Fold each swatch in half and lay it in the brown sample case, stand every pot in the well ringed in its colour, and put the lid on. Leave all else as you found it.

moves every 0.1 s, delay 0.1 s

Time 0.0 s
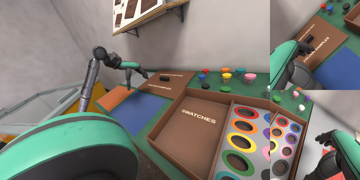C529 R557551259500600499585501553096t515488623i521606624m504606625r487607622l472604602e585509177 L485553356500600499415500448096t515512623i521394624m504394625r487393622l472396602e410562317 E560520

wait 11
R500497500 L499497500
R499492499e501502502 L499492499e502498501
R498485499e501500503 L499486499e503493501
R498480499501500499500e498493501 L499480499501500499500e502485499
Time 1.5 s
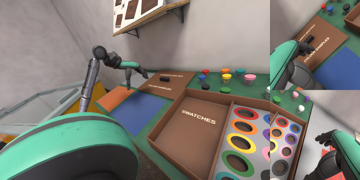C529 R558551260500600499585501553096t515488623i521606624m504606625r487607622l472604602e586512178 L486553357500600500415500448096t515512623i521394624m504394625r487393622l472396602e412564319 E560520

R499476499e496487499 L498476499e499479498
R499472499e495485499 L498472499e500475500
R500471500e494484499 L499471499e500473502
R500475500e494485499 L500474500e500475501
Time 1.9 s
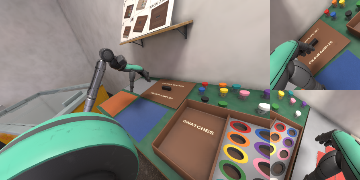C528 R563553262501600500585499552096t515488623i521606624m504606625r487607622l472604602e590520180 L493555360501600500414501449096t515512623i521394624m504394625r487393622l472396602e419568323 E560520

R500478500e494484498 L500477500e498476499
R500478500e494483497 L500478500e498476498
R500478499e494482497 L500478500e497476498
R500479500e494483497 L500479500e497477498
